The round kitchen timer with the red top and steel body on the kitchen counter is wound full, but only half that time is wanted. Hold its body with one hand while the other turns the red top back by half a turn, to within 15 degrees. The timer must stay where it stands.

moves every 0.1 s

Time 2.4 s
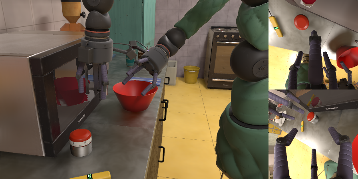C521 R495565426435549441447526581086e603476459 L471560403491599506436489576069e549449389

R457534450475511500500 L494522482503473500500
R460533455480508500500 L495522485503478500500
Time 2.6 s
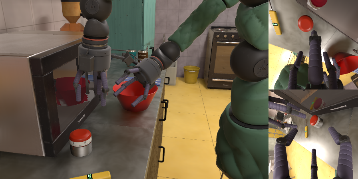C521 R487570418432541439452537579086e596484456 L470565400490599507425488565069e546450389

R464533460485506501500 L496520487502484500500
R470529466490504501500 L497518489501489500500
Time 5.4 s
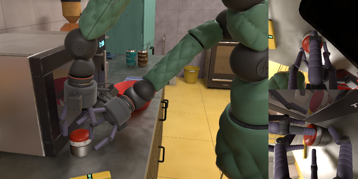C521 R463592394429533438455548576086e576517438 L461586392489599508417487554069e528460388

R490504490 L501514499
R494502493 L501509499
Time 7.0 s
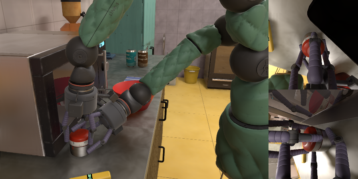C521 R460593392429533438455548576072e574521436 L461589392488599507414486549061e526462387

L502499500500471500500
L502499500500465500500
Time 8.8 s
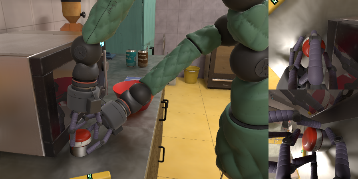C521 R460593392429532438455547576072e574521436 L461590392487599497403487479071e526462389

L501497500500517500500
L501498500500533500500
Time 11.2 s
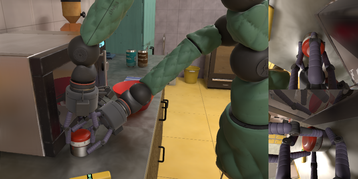C521 R460593392429533438455547576072e574521436 L461589392488599503404487524061e526462388

L501499500500460501500
L501499500500464501500
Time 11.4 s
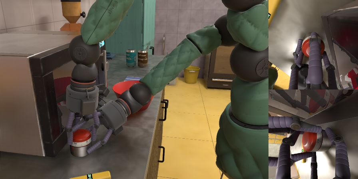C521 R460593392429532438455548576072e574521436 L461589392487599500401487501061e526462388

L501499500500470501500
L501499500500480501500
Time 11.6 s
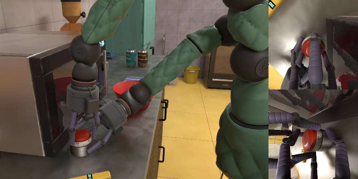C521 R460593392429532438455548576072e574521436 L461589392487599498402487485061e526462389

hold
hold
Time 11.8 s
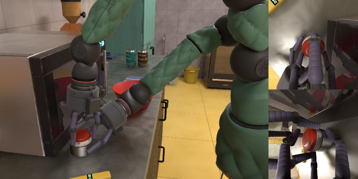C521 R460593392429532438455548576072e574521436 L461589392487599497403487479061e526462389

hold
hold
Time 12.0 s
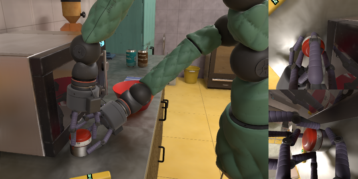C521 R460593392429532438455547576072e574521436 L461589392487599497403487479061e526462389

L501499500500500501510
L501499500500500501509
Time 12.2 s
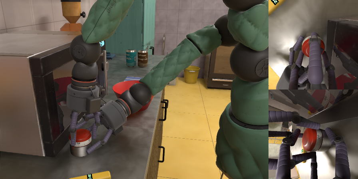C521 R460593392429532438455547576072e574521436 L461589392487599497403487479061e526462389

hold
hold
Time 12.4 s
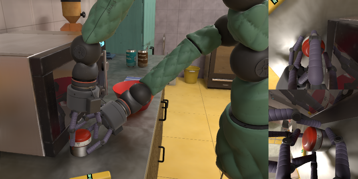C521 R460593392429532438455548576072e574521436 L461589392487599497403487479072e526462389

hold
hold
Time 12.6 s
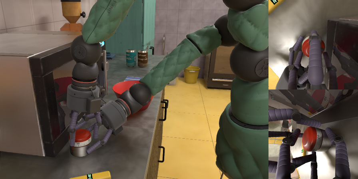C521 R460593392429532438455548576072e574521436 L461589392487599497403486479070e526462389

L502498499500503500500
L501498499500517500500
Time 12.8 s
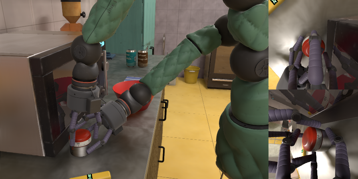C521 R460593392429532438455548576072e574521436 L461589392487599497403486481070e526462389

L501498499500533500500
L501498499500546500500
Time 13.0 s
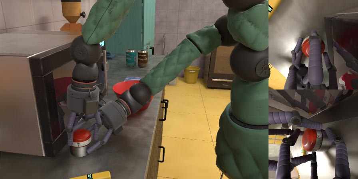C521 R460593392429532438455548576072e574521436 L461589392487599500401487502070e526462389

L501498499500551500500
L501498499500551500500
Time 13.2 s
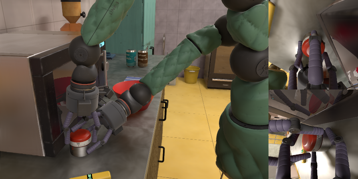C521 R460593392429532438455548576072e574521436 L461589392487599504406487531070e526462388

L501498499501538500500
hold
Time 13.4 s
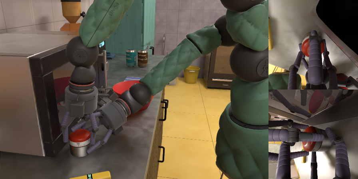C521 R460593392429532438455548576072e574521436 L461589392489599507415487551070e526462388

hold
hold
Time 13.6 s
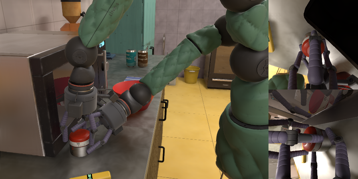C521 R460593392429532438455548576072e574521436 L461589392489599508417487553070e526462387

hold
hold
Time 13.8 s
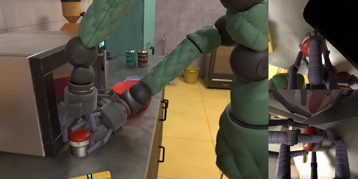C521 R460593392429532438455548576072e574521436 L461589392489599508417487554070e526462387

L501498500500500500486
hold
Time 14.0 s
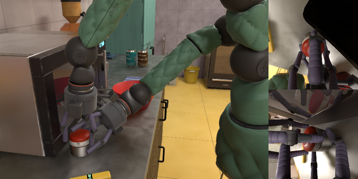C521 R460593392429532438455548576072e574521436 L461589392489599508417487554070e526462387

hold
hold
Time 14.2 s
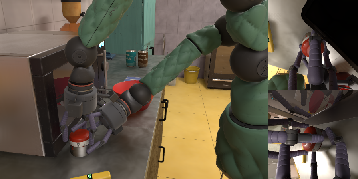C521 R460593392429532438455548576072e574521436 L461589392489599508417487554068e525462387

hold
hold
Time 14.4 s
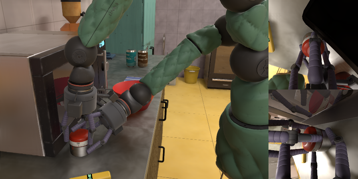C521 R460593392429532438456548576072e574521436 L461589392489599508417487554062e525462387

L502499500
L502499500500499500500
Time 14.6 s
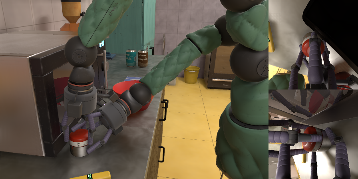C521 R460593392429532438456548576072e574521436 L461589392489599508417487554062e525462387

L502499500500491500494
L502499500500481500500
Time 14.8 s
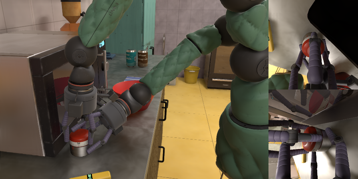C521 R460593392429533438455548576072e574521436 L461589392489599507414487549061e526462387

L502499500500471500500
L502499500500464500500
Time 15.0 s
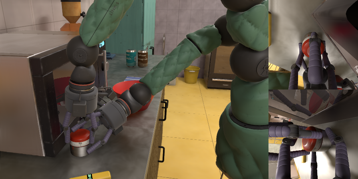C521 R460593392429532438455548576072e574521436 L461589392488599505407487534061e526462388

L502499500500461500500
L501499500500460500500
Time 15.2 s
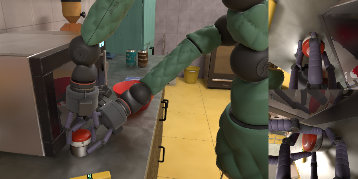C521 R460593392429532438455548576072e574521436 L461589392487599502402487512061e526462388

L501499500500464500500
L501499500500470500500
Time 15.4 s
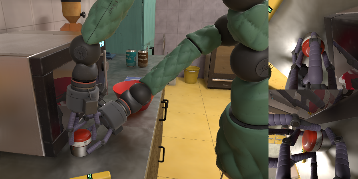C521 R460593392429532438455548576072e574521436 L461589392487599500401487492061e526462389

L501499500500480500500
hold
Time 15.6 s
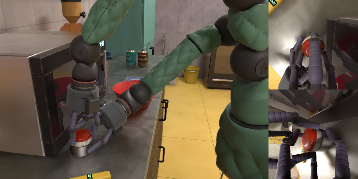C521 R460593392429532438455548576072e574521436 L461589392487599498403487481061e526462389

hold
hold
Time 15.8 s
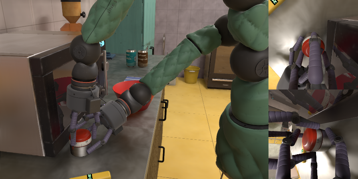C521 R460593392429532438455548576072e574521436 L461589392487599498403487479061e526462389

hold
L502499500500500500510
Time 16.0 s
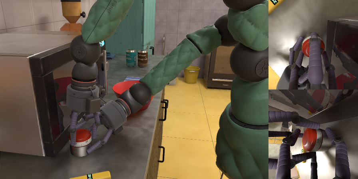C521 R460593392429532438455548576072e574521436 L461589392487599498403487479061e526462389

R501498499 L502499500500500500509
hold
